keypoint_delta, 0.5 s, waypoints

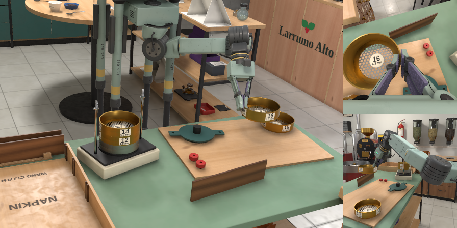R 287 618 1425, 8 79 -61, -99 0 -12, 4. Base. Camera 805, 3 42 90, 100 -8 0

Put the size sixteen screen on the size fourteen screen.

R320437440495499499504499500 B500500500
